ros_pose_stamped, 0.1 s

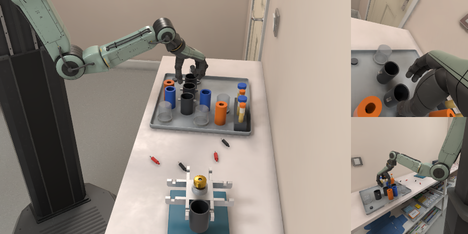R 228 539 118, 0 0 -100, 3 100 0, 62, tips 20 16 149, 31 97 150, 9 97 150, -13 49 79. Base. Camera 1317 -233 883, -68 44 -58, 54 84 0
pose: {position: {x: 0.2280, y: 0.5391, z: 0.1183}, orientation: {x: 0.013, y: 1.000, z: -0.001, w: 0.002}}
gripper: {position: 0.0616}
thumb: {thumb_x: 0.0196, thumb_y: 0.0160, thumb_z: 0.1488}
index: {index_x: 0.0306, index_y: 0.0967, index_z: 0.1497}
middle: {middle_x: 0.0085, middle_y: 0.0969, middle_z: 0.1500}
ring: {ring_x: -0.0134, ring_y: 0.0486, ring_z: 0.0793}
base: {forward: 0.0000, left: 0.0000, turn_left: 0.000}

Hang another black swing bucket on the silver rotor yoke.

pose: {position: {x: 0.2287, y: 0.5388, z: 0.1101}, orientation: {x: 0.013, y: 1.000, z: 0.001, w: -0.002}}
gripper: {position: 0.0619}
thumb: {thumb_x: 0.0192, thumb_y: 0.0160, thumb_z: 0.1483}
index: {index_x: 0.0303, index_y: 0.0973, index_z: 0.1497}
middle: {middle_x: 0.0086, middle_y: 0.0968, middle_z: 0.1500}
ring: {ring_x: -0.0134, ring_y: 0.0485, ring_z: 0.0794}
